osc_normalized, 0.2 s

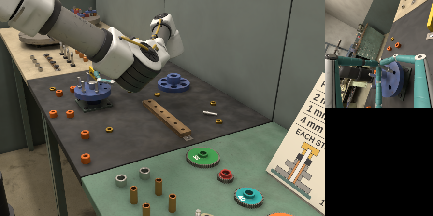R 430 59 98, -70 64 -33, 24 -22 -95, 6, tips 0 -8 165, 9 5 166, -9 5 166. Base. Camera -199 -910 524, 64 63 -44, 70 -71 1

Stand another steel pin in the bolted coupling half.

[-0.003, 0.003, -0.024, 0.000, 0.000, 0.000, 1.00, 0.000, 0.000, 0.000, 0.000, 0.000, 0.000, 0.000, 0.000, 0.000, 0.000, 0.000, 0.000]
